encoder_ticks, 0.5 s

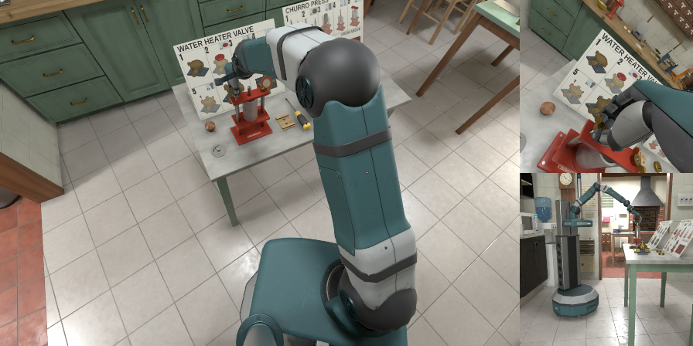R joints -35 41 85 18 3, 603 402 1045, -2 3 -100, 84 54 0, 11, tips 15 33 124, 21 59 125, 4 57 125. Torso joints 708. Base. Head 12 62. Camera 3 187 1641, 46 10 -88, 21 -98 0
1649,2509,3010,2251,2085,11,15,33,124,21,59,125,4,57,125,708,0,0,2048,2185,2753

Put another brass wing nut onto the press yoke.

1647,2522,3008,2242,2055,0,14,40,123,21,55,123,5,53,123,708,0,0,2048,2186,2753
